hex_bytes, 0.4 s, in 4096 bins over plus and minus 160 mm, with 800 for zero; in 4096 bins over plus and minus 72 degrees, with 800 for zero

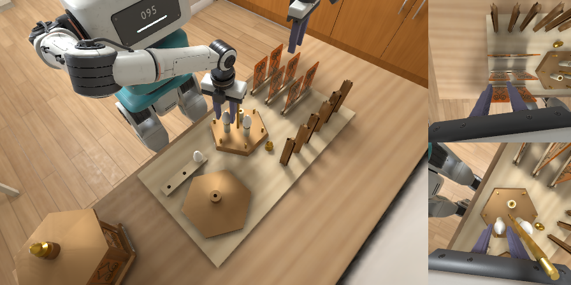R -15 658 498, 0 100 0, 92 0 -40, 41. L 243 569 736, 0 100 0, -62 0 -79, 40. Base. Camera 781, -7 85 52, 100 8 0

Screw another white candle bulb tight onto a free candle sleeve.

7FB7FE801802800880CAF800800800800800800AFA800800800
